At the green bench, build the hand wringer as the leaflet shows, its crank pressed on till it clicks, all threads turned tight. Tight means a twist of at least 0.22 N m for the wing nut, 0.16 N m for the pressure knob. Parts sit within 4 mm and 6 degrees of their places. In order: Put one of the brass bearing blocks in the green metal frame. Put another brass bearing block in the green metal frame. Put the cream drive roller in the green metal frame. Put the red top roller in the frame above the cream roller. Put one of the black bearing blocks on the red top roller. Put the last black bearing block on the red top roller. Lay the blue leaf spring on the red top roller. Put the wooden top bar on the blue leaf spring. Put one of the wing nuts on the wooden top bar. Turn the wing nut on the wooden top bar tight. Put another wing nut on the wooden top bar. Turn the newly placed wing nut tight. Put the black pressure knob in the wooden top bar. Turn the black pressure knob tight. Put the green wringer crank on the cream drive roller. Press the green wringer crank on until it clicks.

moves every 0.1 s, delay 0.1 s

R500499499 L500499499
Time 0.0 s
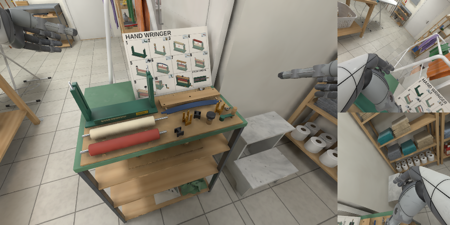C543 R584546330476553581595530509104t509490633i525612635m507613635r489613631e646507251 L433531360564539566577463448104t509510633i525388635m506387635r489387631e355538271 E495543

R500498499 L500498499
R500495499e500495500 L500495499e500497501
R501491498e500491500 L500491498e500492501
R501487498e500485500 L501486498e500487501
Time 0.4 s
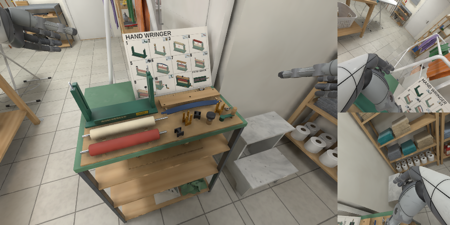C543 R584546330476553581595530509104t509490633i525612635m507613635r489613631e645507250 L433531360564539566577463448104t509510633i525388635m506387635r489387631e356538271 E495543

R500483498e499481500 L501483498e500483501
R500479499e499478500 L500479499e500480501
R500475499e499477500 L500475499e501478502
R500471499e500477499 L500471499e501477503
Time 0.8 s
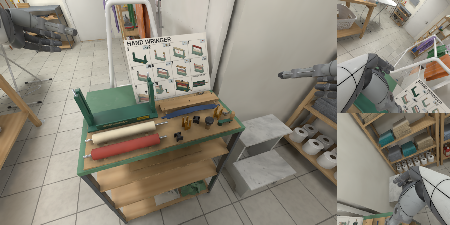C543 R584545330476553581595530509104t509490633i525612635m507613635r489613631e646507251 L433530360564539566577463448104t509510633i525388635m506387635r489387631e356537271 E495543

R501474499e499477499 L500474499e501478502
R501476499e499477499 L500476499e501479501
R500479499e499478500 L500479499e500480501
R500480499e499478500 L500480499e500481501
